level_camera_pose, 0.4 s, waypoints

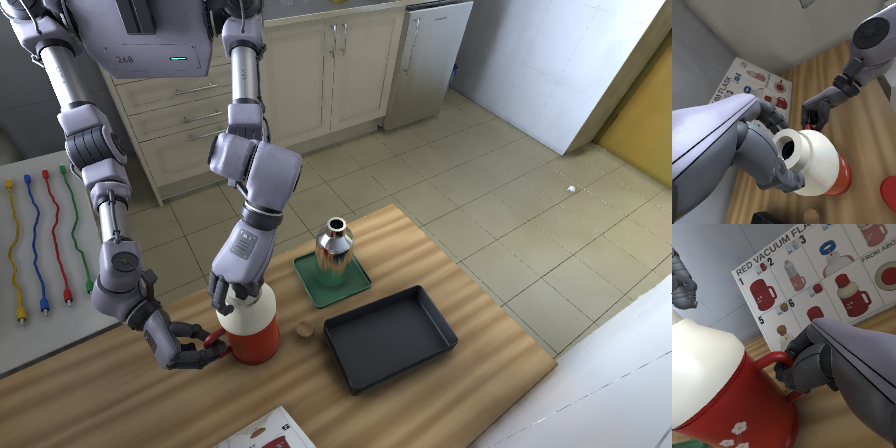R -185 688 288, 90 42 15, 16 0 -99, 0, tips 15 45 123, 21 52 125, 5 48 124, -12 43 56, -28 40 51. L -132 547 339, 1 100 0, 51 -1 86, 70, tips 15 -4 124, 24 -89 125, 5 -89 125, -11 -40 66, -27 -38 59. Base. Camera 776, 5 74 67, 100 -7 0
R454672322590542515516500401000t500500500i500500500m500500500r500500500l500500500 L467637335501600500551499586070t500500500i500500500m500500500r500500500l500500500 B500500500

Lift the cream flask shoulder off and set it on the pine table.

Rt504521490i499487494m500490494 L467637335500600500593500536056t500491500i499508500m500508500l500501499
